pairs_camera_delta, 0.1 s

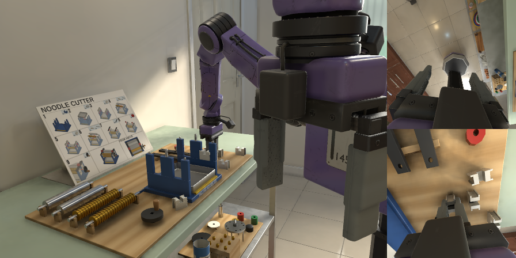R 73 99 1249, 4 97 26, 51 -24 82, 19. L 104 59 294, 4 96 26, -46 -21 86, 94. Base. Camera 456, -4 -96 -26

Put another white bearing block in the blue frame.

R: position x=-1 y=-10 z=-5 grip=-19 | L: position x=+0 y=+0 z=+0 | base forward=+0 left=+0 turn_left=+0.0
